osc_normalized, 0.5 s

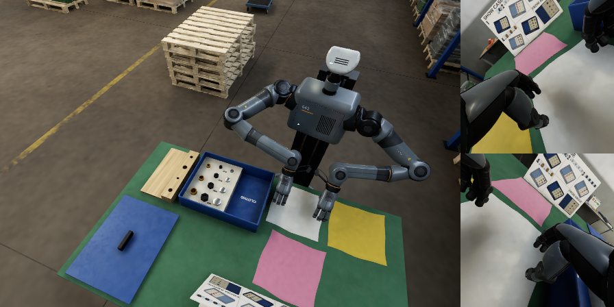R 429 6 890, 0 -1 -100, 99 11 0, 50, tips 17 14 124, 27 80 125, 6 80 124, -16 80 121. L 408 184 889, 0 0 -100, -99 -11 0, 50, tips 17 -14 124, 27 -80 125, 6 -80 125, -16 -81 121. Base. Camera 1148 80 1985, -58 -31 -76, -51 86 3

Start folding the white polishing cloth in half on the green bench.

[0.002, 0.001, -0.041, 0.004, -0.009, 0.004, -0.04, 0.000, 0.000, 0.000, 0.000, 0.000, 0.000, 0.000, 0.000, 0.000, 0.000, 0.000, 0.000, 0.005, 0.003, -0.037, 0.007, -0.005, -0.006, -0.04, 0.000, 0.000, 0.000, 0.000, 0.000, 0.000, 0.000, 0.000, 0.000, 0.000, 0.000, 0.000, 0.000, 0.000, 0.000]
